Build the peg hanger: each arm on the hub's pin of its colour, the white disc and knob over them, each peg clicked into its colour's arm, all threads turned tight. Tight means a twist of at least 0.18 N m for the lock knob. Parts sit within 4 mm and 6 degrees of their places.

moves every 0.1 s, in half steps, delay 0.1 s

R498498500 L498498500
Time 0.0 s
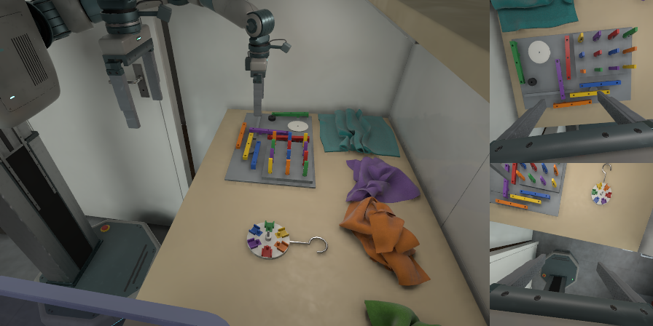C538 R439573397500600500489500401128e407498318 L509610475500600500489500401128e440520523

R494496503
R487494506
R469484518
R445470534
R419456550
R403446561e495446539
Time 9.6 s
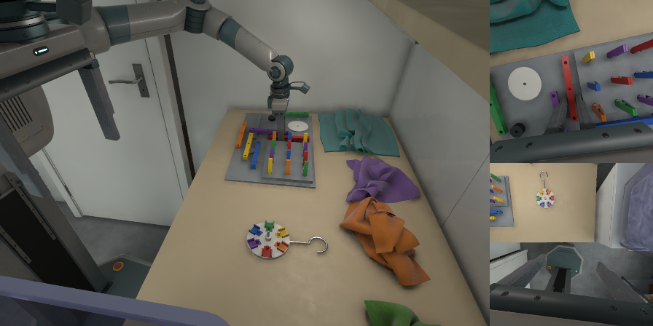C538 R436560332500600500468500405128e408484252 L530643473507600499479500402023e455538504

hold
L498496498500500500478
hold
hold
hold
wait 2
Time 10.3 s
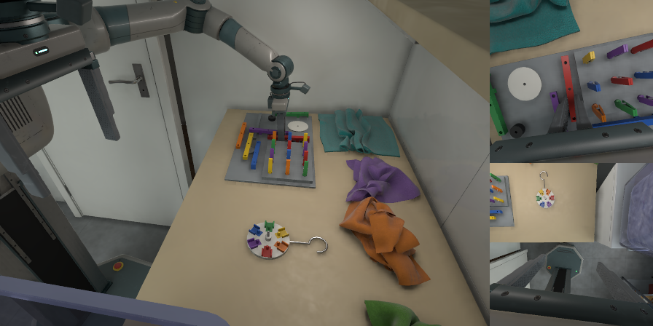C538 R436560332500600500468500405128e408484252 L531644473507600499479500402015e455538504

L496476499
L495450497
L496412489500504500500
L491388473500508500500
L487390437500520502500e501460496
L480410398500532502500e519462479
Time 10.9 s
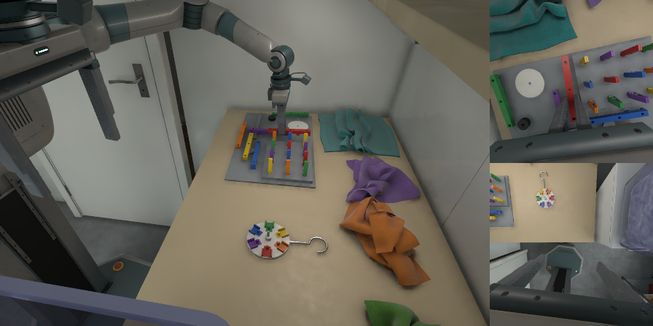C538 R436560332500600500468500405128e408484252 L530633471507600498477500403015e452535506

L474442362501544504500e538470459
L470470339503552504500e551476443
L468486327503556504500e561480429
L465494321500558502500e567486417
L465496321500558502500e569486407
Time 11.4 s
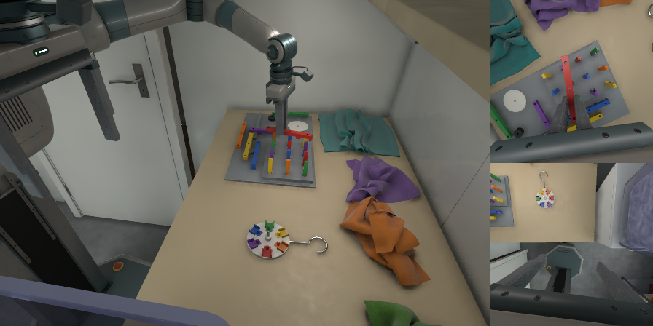C538 R436560332500600500468500405128e408484252 L526622446505600498450501413015e459529499

L465498319500558502500
L465496319500558502500
L465498319500558502500e570496374
L465498319500558502500e563496371
L467498321500556502500e561496358
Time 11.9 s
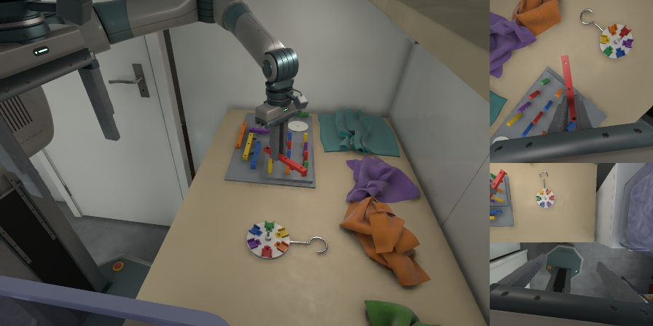C538 R436560332500600500468500405128e408484252 L520622410503600497420500440015e472527479

L465496321502556502500
L465498321502558502500
L465506321502558500500e538512343
L465516321502558500500e530520334
L466542327502554500500e521536336
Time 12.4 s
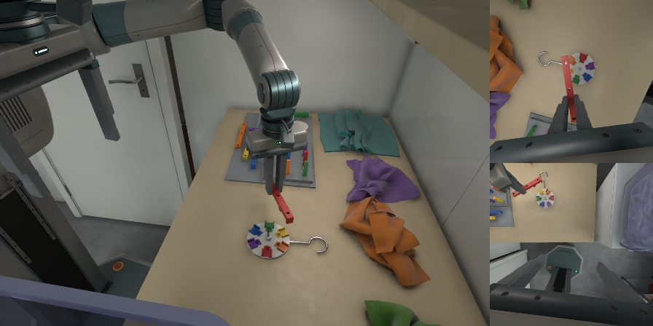C538 R436560332500600500468500405128e409483252 L514622375500600499403500475015e483526450

L470564339500552500500e513556339
L475574366500542500500
L480570396500534498500
L487552435500522498500
L492534465
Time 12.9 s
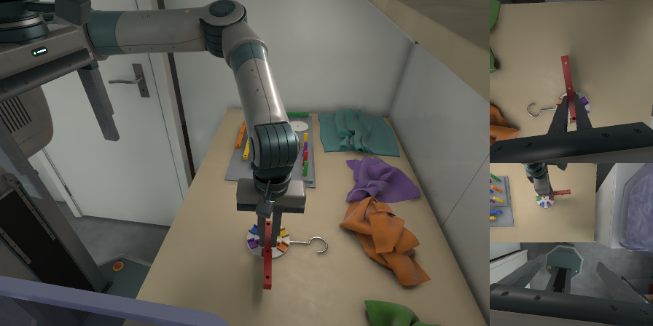C538 R436560331500600500468500405128e409483252 L508633344499600501400499509015e485535420

hold
hold
hold
L498498500
hold
hold
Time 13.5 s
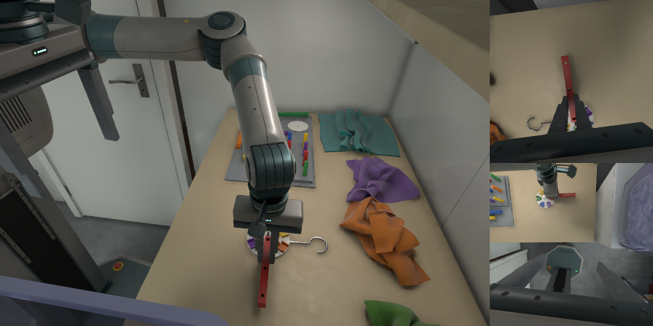C538 R436560332500600500468500405128e409483252 L508638340500600500401500514015e485539416

hold
L498498502
L499498504
hold
hold
hold
L496498503
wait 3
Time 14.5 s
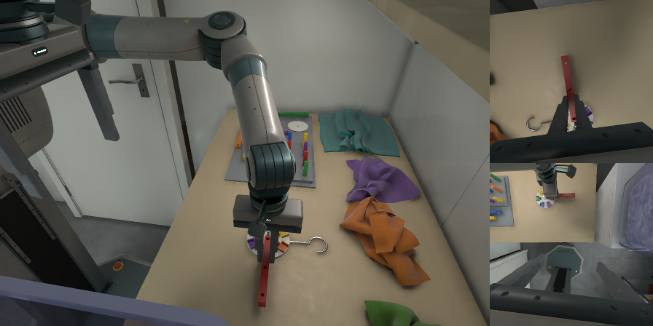C538 R436560332500600500468500405128e409483252 L508638340500600500401500514015e485539416

hold
L498498500
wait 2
L498500500
L498504500
L498510500500502498500
L498512500
L498514500
L498514500
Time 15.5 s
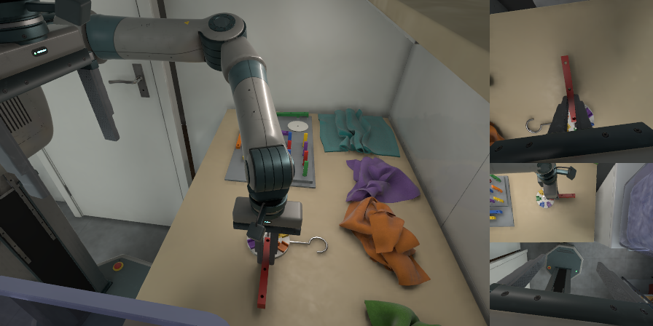C538 R436560332500600500468500405128e409483252 L508639340500600500401500515015e485540416

L498514500
L498514500
L498512502
L498512502
L498512502
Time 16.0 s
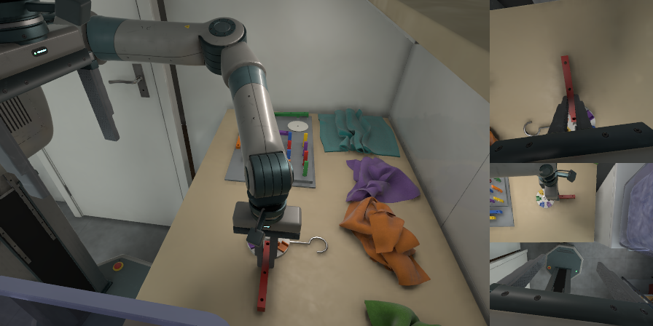C538 R436560332500600500468500405128e409483252 L508643340501600500401501515015e485542415

L498514500
L498510500
L498506500
hold
hold
L496502503500500500513
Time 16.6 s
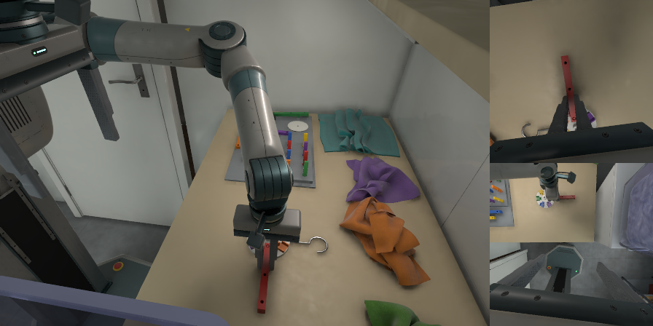C538 R436560332500600500468500405128e409483252 L508645340501600500401501515015e485544415

hold
hold
L498498500
L498486500
L498468502500498500500e500480502
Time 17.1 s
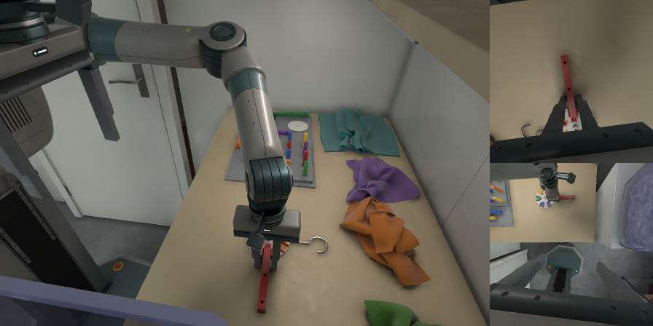C538 R436560332500600500468500405128e409483252 L508645340500600500401500515028e485544415

L496448513500492500500e502464514
L495432531500480500500
L490436563498458500500
L485454600498432500500
L480476633498410500497e499466624
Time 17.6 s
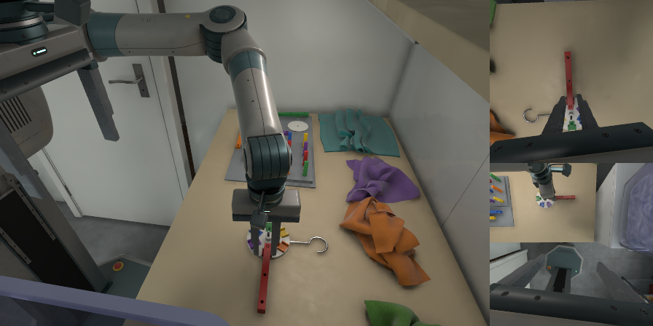C538 R436560331500600500468500405128e409483252 L507635345501600500400501501028e485537420

L480488654498396500500e490470644
L477494664498388500500e481474651
L476496668498386500500e472486657
L474498669498384500500e464490654
L474498669498384500500e455496650
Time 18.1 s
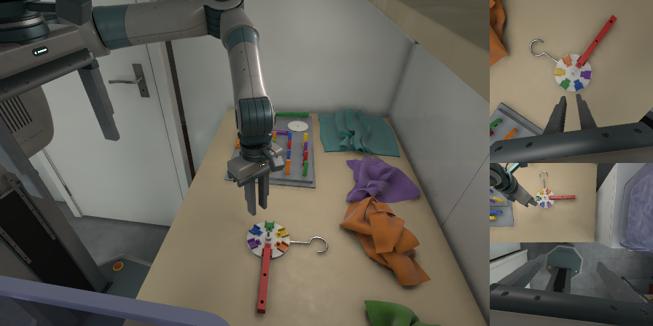C538 R436560332500600500468500405128e408484252 L503633376502600498424501434025e483530449

L474500671500382500500e444496650
L474498671500382500500e436500645
L474498671500382498500e427504640
L474498669502384498500e420508636
L474498669502384498500e412514629
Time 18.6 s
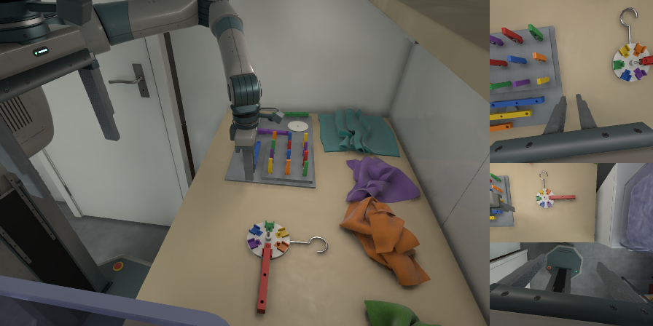C538 R436560332500600500468500405128e408484252 L499633411504600499496500400025e472529480

L474498669502384498500e402534626
L474498671502382498500
L474498671502384498500
L474498667504386499500
L473500661504390499500
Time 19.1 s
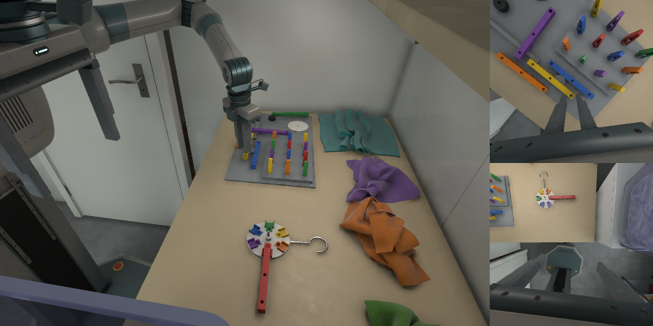C538 R436560332500600500468500405128e408484252 L494633445504600503569499428025e451535507

L476502642504402499500
L480508617504420499500
L484508586504442499500
L491508554502462500500
L495504527
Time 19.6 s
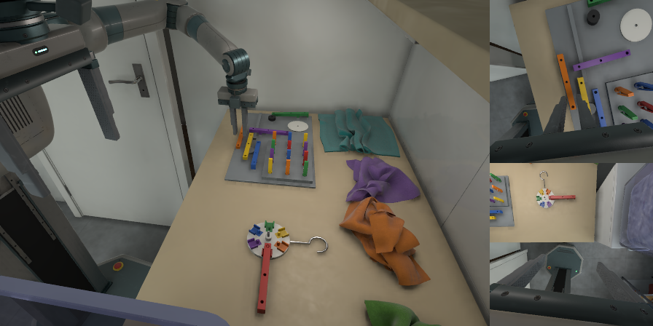C538 R436560332500600500468500405128e408484252 L491635470501600507598500478025e433539521

hold
hold
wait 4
L497496496
hold
L499496496
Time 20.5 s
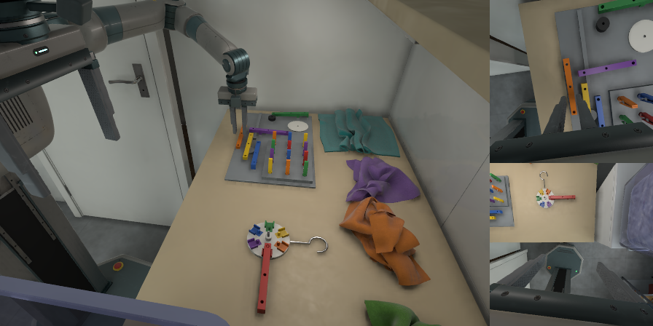C538 R436560332500600500468500405128e408484252 L490635472501600507599500484025e431540522

Le509494494
hold
hold
hold
hold
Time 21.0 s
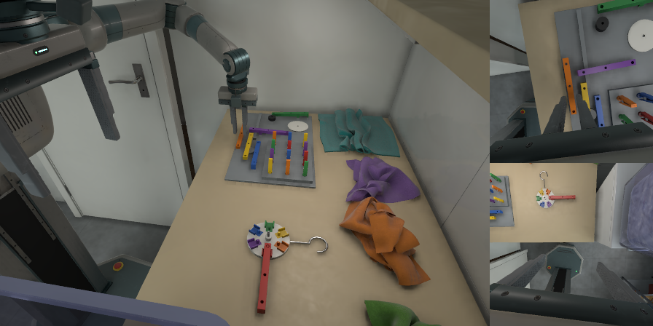C538 R436560332500600500468500405128e408484252 L491635472501600507599500484025e431539522

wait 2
L496508501
L496520503502500500500
L496532503
L498536500
L498534498
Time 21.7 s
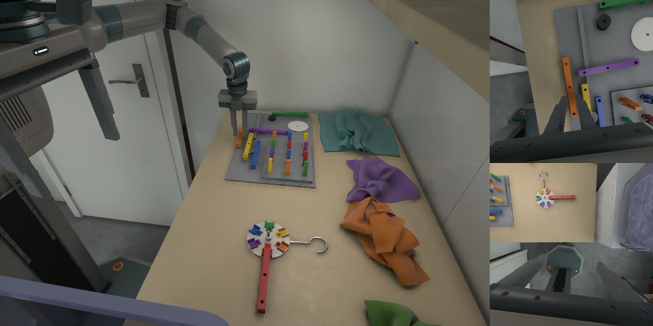C538 R436560332500600500468500405128e408484252 L491639472501600508599501484025e432539521

L498526498500500498500
L496516499
L498508498
hold
hold
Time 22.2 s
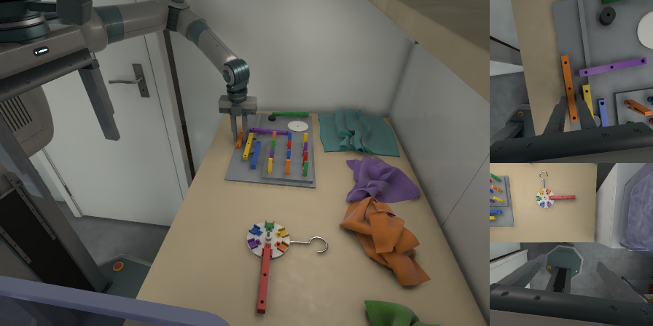C538 R436560332500600500468500405128e408484252 L491643472501600508599500484025e433540520

hold
L498498500500500500475
hold
hold
hold
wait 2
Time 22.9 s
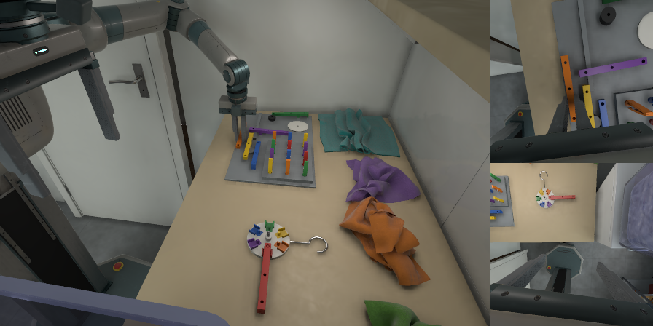C538 R436560332500600500468500405128e408484252 L491644472501600507599500484015e433540520

L497474496
L499448492500502500500
L505412473500512500500
Re502502502 L511390447500524500500e518472489
L525392407500544500500
L535410370498560502500
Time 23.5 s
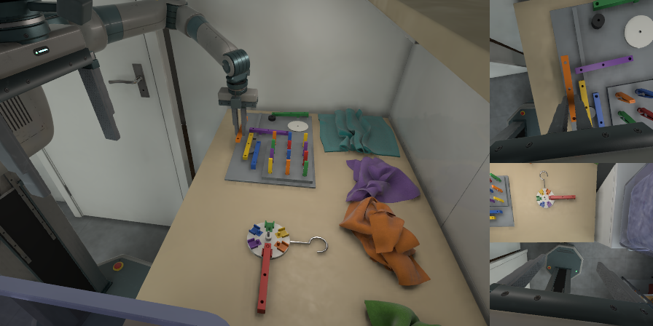C538 R436560332500600500468500405128e408484252 L492633469502600507598500479015e433539521

L542442345498574502500
L546468330498580502500
L545488324496582503500e624472383
L545494322496584501500e617474376
L544496320496584501500e612478363
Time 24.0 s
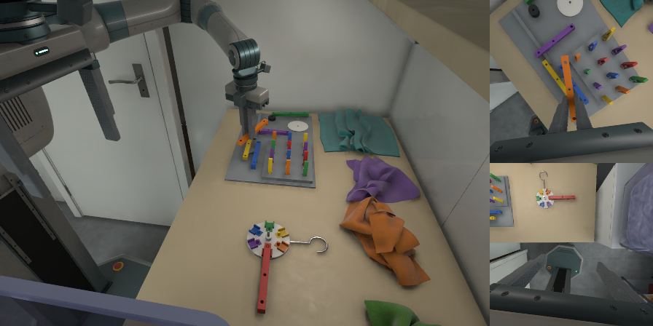C538 R436560332500600500468500405128e409484252 L501622436503600505573501432015e458530500

L544498320496584501500e602486361
L544498320498584502500e596494350
L544498320498584502500e585498345
L545498322498584502500e576502339
L545498322498584502500
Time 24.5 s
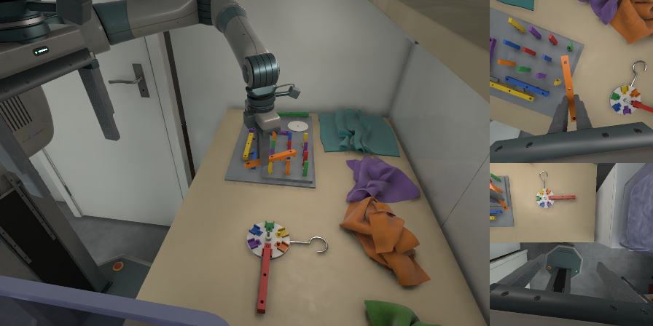C538 R436560332500600500468500405128e408483252 L510622405503600502529501404015e473528477

L545504322498584502500
L543518324498584502500
L542544329498582500500
L541568337498578500500e522564322
L535578360500566500500
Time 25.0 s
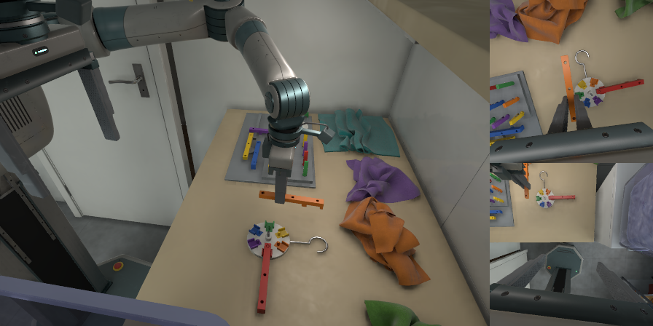C538 R436560332500600500468500405128e408483252 L520626366500600500467500406015e485535437

L527572386500554498500
L517552424500536498500
L511532458500522498500
L507516483
hold
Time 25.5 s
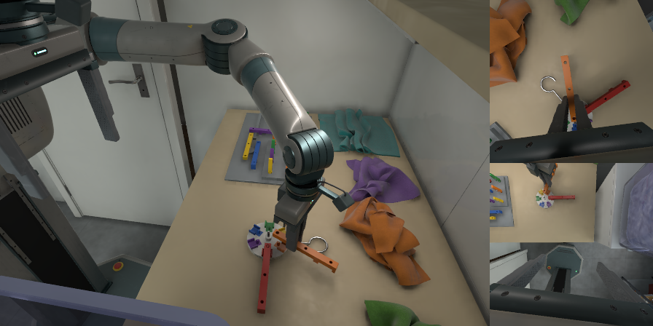C538 R436560331500600500468500405128e408483252 L524637347500600500440500420015e485543419

L500502500
hold
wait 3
L496498503
L497498505
hold
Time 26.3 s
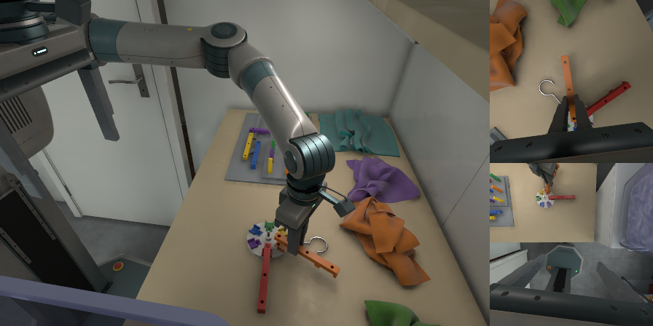C538 R436560332500600500468500405128e408483252 L525638347500600500439500421015e485544418

hold
hold
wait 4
L498500500498502498500
L498504500
L498508500
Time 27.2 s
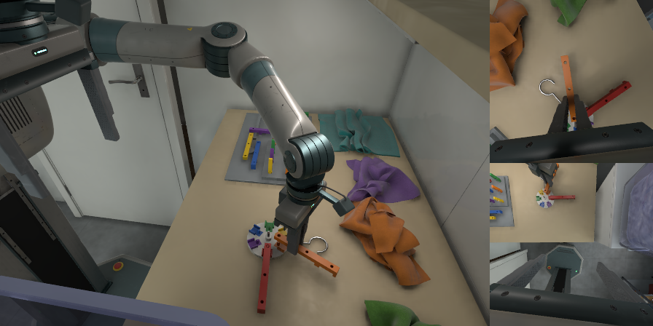C538 R436560332500600500468500405128e408483252 L525638347500600500439500421015e485544418

L496510501
L498512500
L498512500
L498512500
L498512500
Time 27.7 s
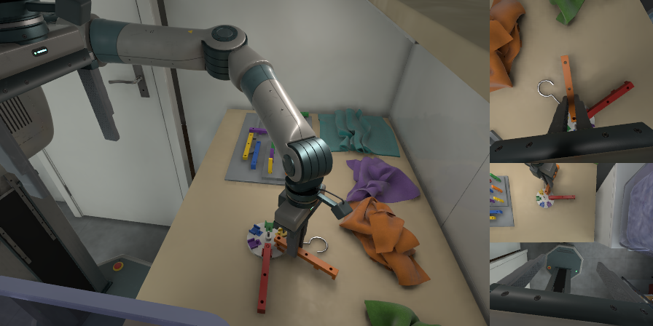C538 R436560332500600500468500405128e408483252 L525641347500600499438500421015e485546418

L498512502
L498512502
L498512502
L498512500
L498510500
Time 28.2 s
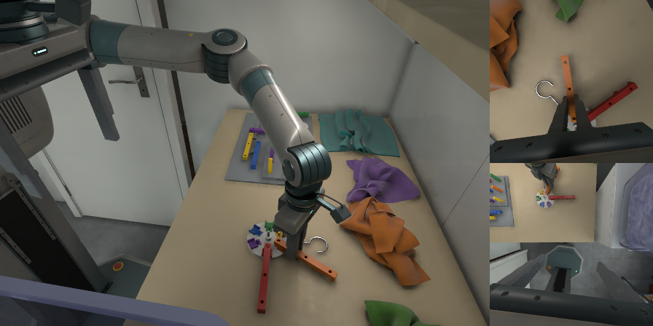C538 R436560332500600500468500405128e408483252 L525644347500600499438500421015e485548418

hold
hold
L496502501500500500513
hold
hold
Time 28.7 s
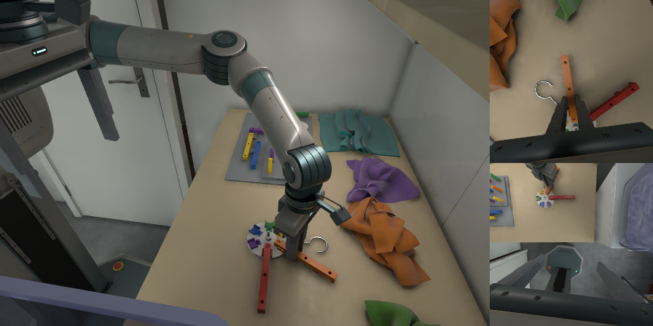C538 R436560332500600500468500405128e408483252 L525645347500600500438500421028e485549417

hold
L498492500
L498474502
L499448506e503470506
L500414526500498498500e506446534
